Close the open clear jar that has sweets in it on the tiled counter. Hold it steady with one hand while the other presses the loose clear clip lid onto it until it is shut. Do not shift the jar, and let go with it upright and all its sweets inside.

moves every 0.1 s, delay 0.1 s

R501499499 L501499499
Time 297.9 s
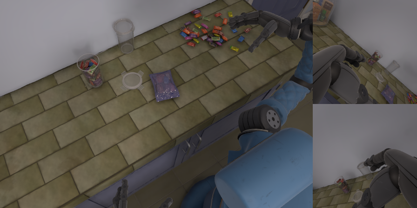C562 R569643389413539469464495593096t517487622i529606624m506607625r482607621e644700378 L493659271535531588594491466096t517513622i529394624m506393625r482393621e481708183

hold
Rr501490501
R501498499r504458495
Rr505437468
Rr504449448
Rr501477454
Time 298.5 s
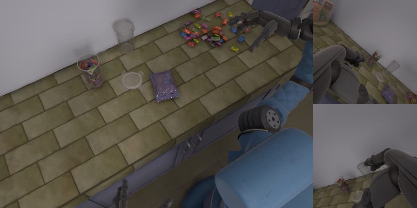C562 R569643389413539469464495593096t517487622i529606624m506607625r486563614e644700378 L493659271535531588594491466096t517513622i529394624m506393625r482393621e481708183

hold
Rr500500492
hold
Rr500500499
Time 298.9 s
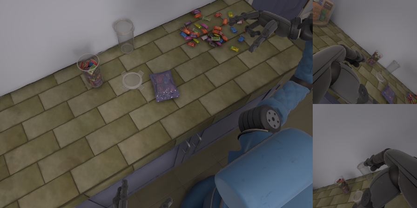C562 R569643389413539469464495593096t517487622i529606624m506607625r487540568e644700378 L493659271535531588594491466096t517513622i529394624m506393625r482393621e481708183

Lr501511502
Lr504542495
Lr505563468
Lr504551450
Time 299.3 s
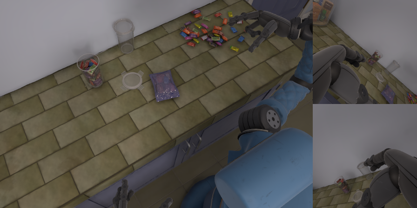C562 R569643389414539469464495593096t517487622i529606624m506607625r487540567e644700378 L493659271535531588594491466096t517513622i529394624m506393625r485423620e481708183

Lr501524457
hold
Lr500501493
Lr500500495
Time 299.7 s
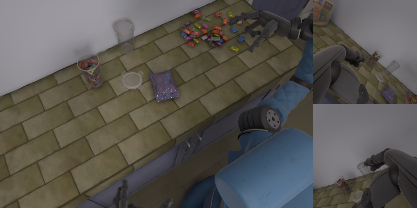C562 R569643389413539469464495593096t517487622i529606624m506607625r487540567e644700378 L493659271535531588594491466096t517513622i529394624m506393625r487461572e481708183

R496504500500500499500 L499500503501500500500r500499496
R487511502501501498500 L495503509502501500500
R476520505501501496500 L491506517503501500500
R467529506501501495500 L487509524504502500500
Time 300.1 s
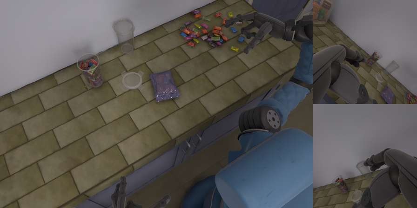C562 R564647390414542470465496594096t517487622i529606623m506607625r487540567e644701378 L491660274536529589593491465096t517513622i529394624m506393625r487460567e482710184

R462533508501502494500e498503501 L484511530505502499500e504512510
R461535508501503494500e497499504 L483513532506502499500e507523523
R460535507501502493500e497493507 L482513533506502499500
R459536508502502493500e496489510 L481513534506502499500
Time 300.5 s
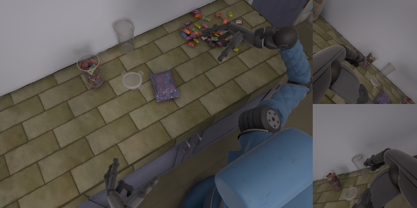C562 R547663394418550472467498594096t517487622i529606623m506607625r487540567e644702378 L484665288540522589592493461096t517513622i529394623m506393625r487460567e483718192

R459535508502503494500e491486514 L482513534506502500500
R460535508501503494500e487483518 L483512534506502500500
R459536509501502493500e483481522 L481514534506502499500
R459535508502502493500e478480525 L481513533506502499500e505508520
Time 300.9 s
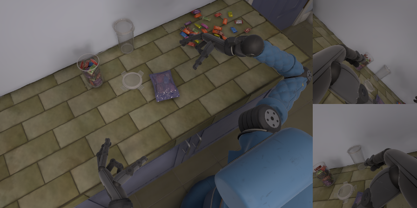C562 R529679398423559475469500595096t517487622i529606623m506607625r487540567e640697384 L475671304543514589590496457096t517513622i529394623m506393625r487460567e487726203

R459536508502503494500e472482527 L481513533506502499500e500501513
R459535508501503494500e466482527 L482512533506502499500e498495511
R459535508501502493500e461483527 L483512532505501499500e495491510
R460534508502502494500 L484510530505501499500e491486507
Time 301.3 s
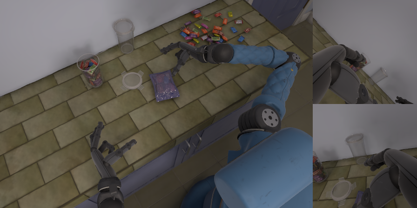C562 R513694402428566478472501596096t517487622i529606623m506607625r487540567e629689394 L468677318547507588588498453096t517513622i529394623m506393625r487460567e488727210

R466529507502503495500 L486508524505501499500e492488507
R474522505501502496500 L489505517504501500500
R485512503501501497500 L494502509
R494504501
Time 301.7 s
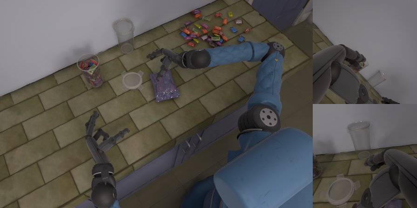C562 R498708405433572481474502597096t517487622i529606623m506607625r487540567e614684403 L462681329549501587587500451096t517513622i529394623m506393625r487460567e485722214

L501498499
R501498499
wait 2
R501497499 L501498498
R502496499 L502497498
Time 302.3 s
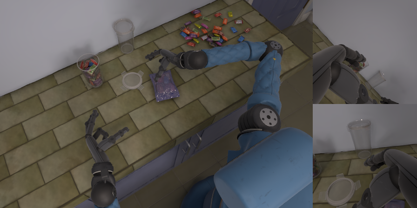C562 R497710406434573482474501597096t517487622i529606623m506607625r487540567e612683404 L461681330549500587587500451096t517513622i529394623m506393625r487460567e485722214

L502496498
R501497499 L501497498
hold
hold
R494500498501502495500
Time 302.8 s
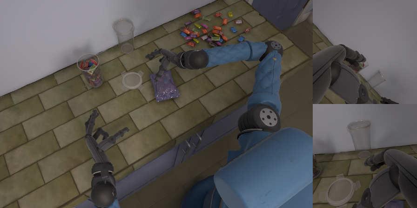C562 R497709406434573482474501597096t517487622i529606623m506607625r487540567e612683404 L461681330549500587587500451096t517513622i529394623m506393625r487460567e485722214

R487502497502504489500
R479504496503505483500
R474505496504506479500
R471506494505507476500
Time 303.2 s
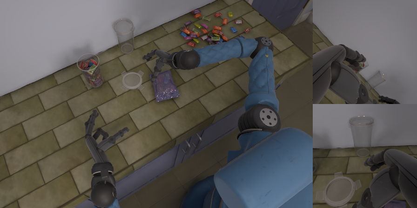C562 R492711406445583487480503598096t517487622i529606623m506607625r487540567e599680407 L461681330548500587587500452096t517513622i529394623m506393625r487460567e485722214

R471507494505507475500
R471507494505507475500e424482488
R472509495505507476500
R475515495505505482500
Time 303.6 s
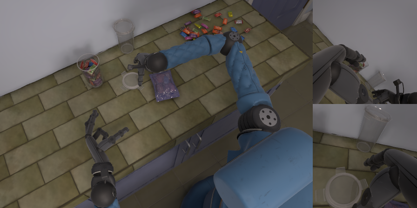C562 R480716404479598496491502600096t517487622i529606623m506607625r487540567e567673407 L461681330549500587587500451096t517513622i529394623m506393625r487460567e485722214

R482525496503503487500
R491525498502502494500
R498521499 L502498499
R501513499
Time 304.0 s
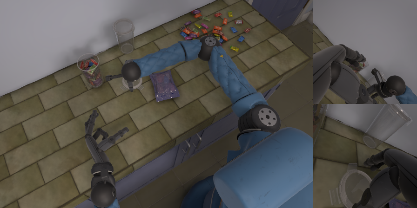C562 R472725403500600502497498600096t517487622i529606623m506607625r487540567e549673400 L461681330549500587587500451096t517513622i529394623m506393625r487460567e485722214

R501506499t500503501i500498501m500497500
Rt500508501i499492501m500491500
Rt500507502m500497501
Rt500509503i500498501m500494502r500500499
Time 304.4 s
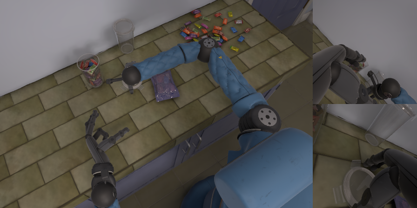C562 R472728403499600503497497600096t517487622i529603625m506607624r487540567e549675400 L462681330549500587587500451096t517513622i529394623m506393625r487460567e485722214

R501503499t501520504i500494501m500487501r500500497
R501504500t501525504i499491502m500484501
R501504500i499490501r500500497
Rm500492501r500500497
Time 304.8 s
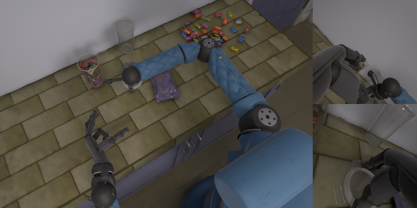C562 R472728403499600503497497600090t516493623i528597626m506602624r487540565e549674400 L462681330549500587587500451096t517513622i529394623m506393625r487460567e485722214

Rt502521503r500500497
Rr500500497
Ri500494500r500500497
R502503500
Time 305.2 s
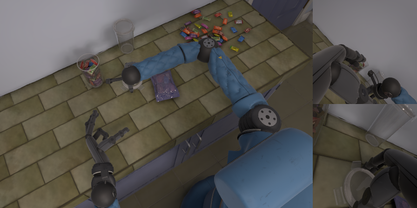C562 R472728403499600503497497600086t515494624i528596626m506597624r487540561e549674400 L462681330549500587587500451096t517513622i529394623m506393625r487460567e485722214

R502493499i500494500r500501498
R502480499498500500500
R502463496495501501500e499485498
R502455491491503502500i500494500r500501499
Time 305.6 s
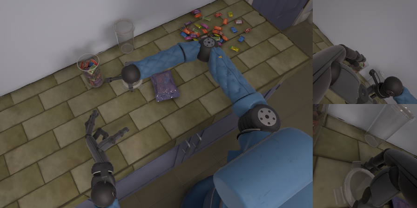C562 R472726403500600502497498600085t516495624i528596626m506597625r487541558e549673400 L461681330549500587587500451096t517513622i529394623m506393625r487460567e485722214

R502457487484504504500
R502465485477506505500
R502470482474507506500
R502472478474507506500
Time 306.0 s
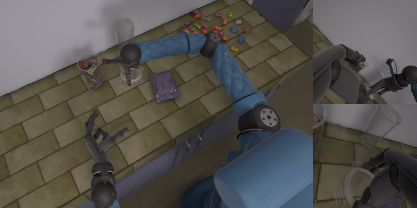C562 R472709399495598483502517598085t516495624i528596626m506597625r487542557e551668401 L462681330549500587587500451096t517513622i529394623m506393625r487460567e485722214

R503475475474507506500e506499502
R503479472474507506500e507501503
R503481471474506506500e506502503
R503483470474506506500
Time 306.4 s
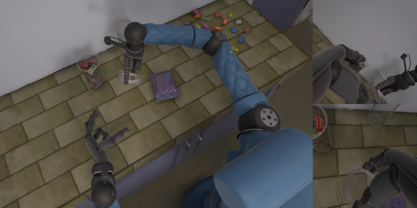C562 R473696386480580443509559580085t516495624i528596626m506597625r487542557e555667402 L462681330549500587587500451096t517513622i529394623m506393625r487460567e485722214

R503485468474507506500
R503487467474507506500
R502488467474507506500
R503488466474507506500 L502498500
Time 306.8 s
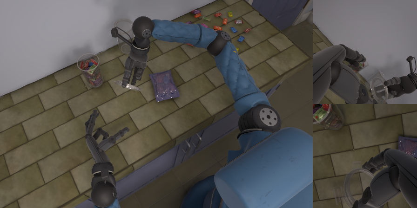C562 R473689372467550420509586550085t516495624i528596626m506597625r487542557e560671404 L461681330549500587587500451096t517513622i529394623m506393625r487460567e485722214

R503489466474506506500 L505498507
R503490467475506506500 L510499516
R502492473480505505500 L514499524
R502494480486504503500 L516499527
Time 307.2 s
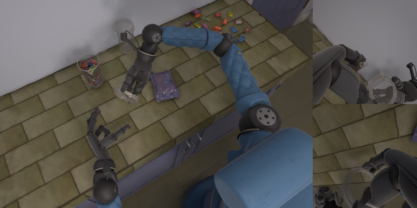C562 R473683359456518412504598518085t516495624i528596626m506597625r487542557e568676407 L463681332549500587587500451096t517513622i529394623m506393625r487460567e486722218

R502497489492502502500 L515499525
L513500521
L509499514
L506498507t500497501i500502501m500503500
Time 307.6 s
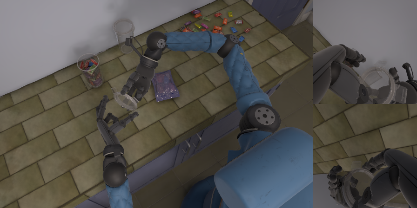C562 R473681352451499413500600499085t516495624i528596626m506597625r487542557e571678408 L469681345549500587587500451096t517513622i529394623m506393625r487460567e488723228

L503498502t500492502i499508501m500508500
L502499500t500495501i499506501m500501500
Lt500495501i500500501m500501500r500500499
Lt500489503i500500501m500502501r500500497
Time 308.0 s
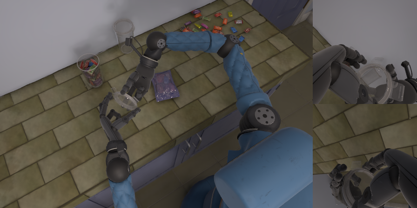C562 R473681352451499413500600499085t516495624i528596626m506597625r487542557e571678408 L471681347549500587587500451094t517510623i528401625m506398625r487460567e489723230

Lt500482504i500504502m500508501
Li500506502r500500497
Lt500481503i499509502m500508500r500500497
Lt500484502i500507501r500500497
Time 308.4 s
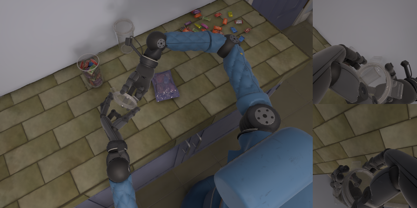C562 R473681352451499413500600499085t517495624i528596626m506597625r487542557e571678408 L471681347549500587587500451088t517506624i528400626m506402625r487460564e489723230

Rt500519502i500493500r500501499 Lt501487503i500505501m500503500r500500497
Lr500500497
Lr500499498
Lt501484502i500505500m500503499
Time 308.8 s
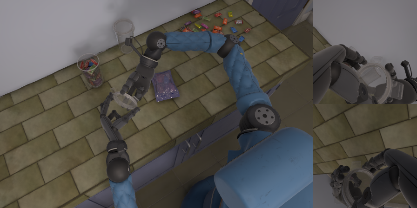C562 R473681352451499413500600499085t517495624i528596626m506597625r486543556e570678408 L471681347549500587587500451087t517506624i528402626m506404625r487460560e489723230

Rt499514502i500495500m500496500 Lr500499499
Rt500505501i500499500m500499500 Lm500504500r500499499
Rt500499500i500501500m500501500
Rt500499500i500502500m500502500 Lt500483502i500507501m500506500
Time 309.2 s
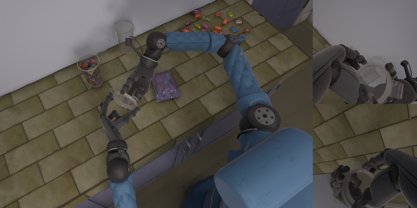C562 R473681352451499413500600499086t517494624i528596626m506597625r486543556e570678408 L471681347549500587587500451086t517506624i528403625m506403624r487459558e489723230

Rt500499500i500502499m500502500 Lt500481502m500507500
R501498498t500499499i500502499m500503500
Rt500496499i500504499m500507500r500499502 Lt500479501i500509501m500508500r500499499
Rt500495499i501507498m500507500r500499505
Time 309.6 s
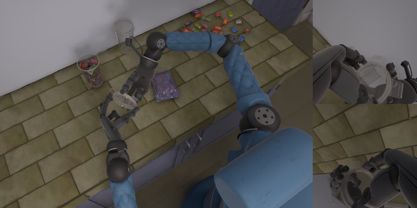C562 R473681352451500413500600499090t518492623i528597626m506600625r486543556e570678408 L471681347549500587587500451085t517505624i528402625m506404625r487458558e489723230

Ri501510497m500505500r500499505
Ri501506498r500499505 L501498499501500500500
Rr500499505
Rt499500500r500499505
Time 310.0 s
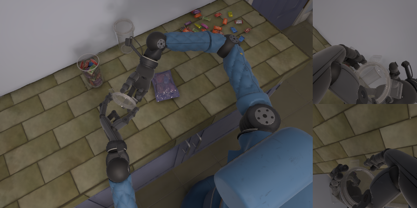C562 R473681352451499413500600499096t517487622i529606623m506606625r487541562e570678408 L471681347548500587587500452085t516504623i528402625m506403625r486457557e489723230

Lt502480502r500500499
hold
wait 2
R502499500
R507499509 L501501497497502504500
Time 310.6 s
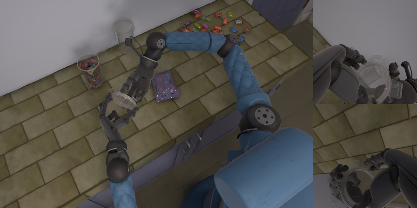C562 R473681352451499413500600499096t517487622i529606623m506606625r487541567e570678408 L471681347548500587587500452085t516505623i528402625m506403625r486457556e489723230

R512499520 L500505495493504509500
R515501532501499501500 L499509494489507514500
R515504537503496502500 L499512493486509517500
R509503527508490506500 L498513492484509519500t503480502
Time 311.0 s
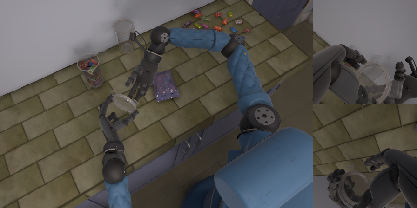C562 R477682361452500412500600500096t517487622i529606623m506606625r487541567e576679408 L471685346553514584584506446085t516505623i528402625m506403625r486457556e485717227

R502501512514484511500e489496499 L499513491484509519500
R499500505516481513500e483495498 L499514491484510519500
R498499505516481513500 L499515492484510520500
R498499504516481513500 L501512493485510520500
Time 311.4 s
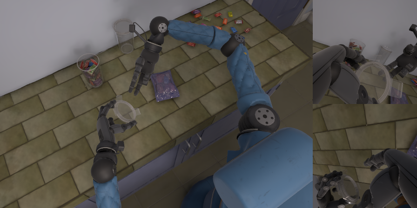C562 R480684369467508406487598513096t517487622i529606623m506606625r487541567e574678408 L470692343555545571574514434085t517505624i528402625m506403625r486457556e479706224

R499499504516481513500 L501514494484509520500
R498500504516482513500 L501514494484509520500
R498500503516482513500 L501514493484510520500e498477508
R498499503516481513500 L501515493484510519500e500478509
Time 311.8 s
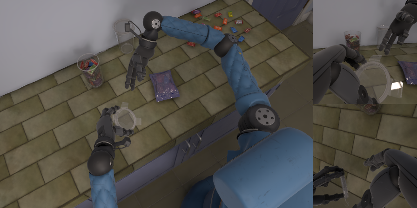C562 R480685372495531405459586530096t517487622i529606623m506606625r487541567e567677407 L469701339543578546556516419085t517505624i528402625m506403625r486457556e477696226

R498499502516481513500 L502515493484509519500
R499500502516481513500 L502516494484509520500
R499501502516481513500 L501517494485509520500
R498501502516482513500 L502519494486509518500
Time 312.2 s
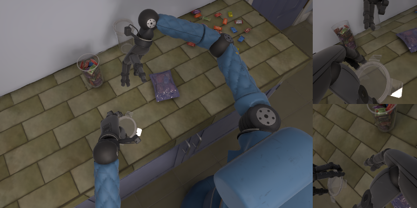C562 R479686374513554417434568533096t517487622i529606623m506606625r487541567e563675406 L468709336522596519539509409085t517505624i528402625m506403625r486457556e477687230

R498500501515483512500 L502523494488508515500
R499500500513485510500 L501528495493505509500t500480502
R500500500509489508500 L502532497
R500499500505495504500 L501523498499500501500
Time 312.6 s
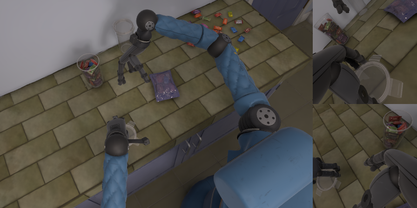C562 R479688376521574436416547526096t517487622i529606623m506606625r487541567e561674405 L468720333501600501528501404085t517504624i528402625m506403625r486457556e477686233

L501511499e501505501
R501498499500500500500 Le500501500
R501499499
hold
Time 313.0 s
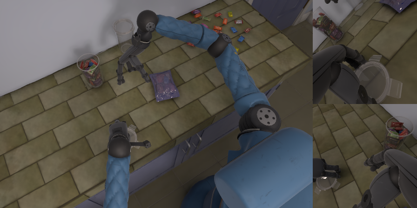C562 R479688376521577440413543524096t517487622i529606623m506606625r487541567e561674405 L468726333500600500527500404086t516505624i528402625m506403624r486457556e478689232

hold
hold
L501499499500500500500
Lt503480502
hold
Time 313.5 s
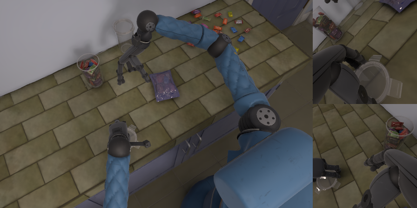C562 R479688376521577440413543524096t517487622i529606623m506606625r487541567e561674405 L468726333500600499527499404086t516505624i528402625m506403624r486457556e478688233

hold
hold
L501499499500500500500
hold
L501499499
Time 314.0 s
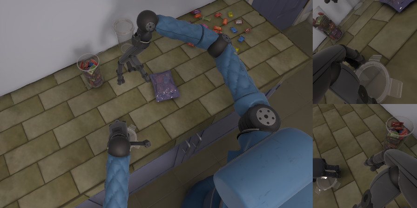C562 R479688376521577440413543524096t517487622i529606623m506606625r487541567e561674405 L468726333500600498527498404086t517505624i528402625m506403624r486457556e478688233

hold
Lt501488501i500506501m500505500
Lt500498500i500501500m500501500
Lt500501500i500499500m500499500
Lt500501500i500498500m500499500
Lt500501500i500498500m500498500
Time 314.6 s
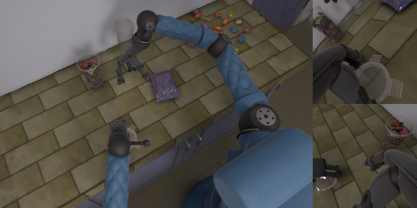C562 R479688376521577440413543524096t517487622i529606623m506606625r487541567e561674405 L468726333500600498527498404090t516507623i528400624m506402624r486457556e478688233

Lt500502500i500498500m500497500
Lt501506499i501495499m500491500r500501503
Lr500501505
Li500497499m500495500r500501505
